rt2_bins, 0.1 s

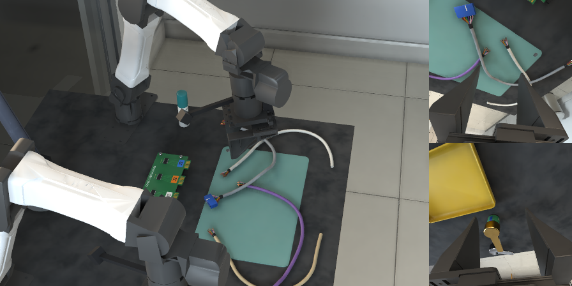R 394 -296 121, 3 -5 -100, 1 100 -5, 75. L 370 180 98, 7 6 -100, -45 89 2, 62. Camera 762 -874 1116, -28 69 -67, 94 35 -4

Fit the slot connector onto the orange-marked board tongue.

0 128 128 128 128 128 128 0 125 117 124 129 125 140 44
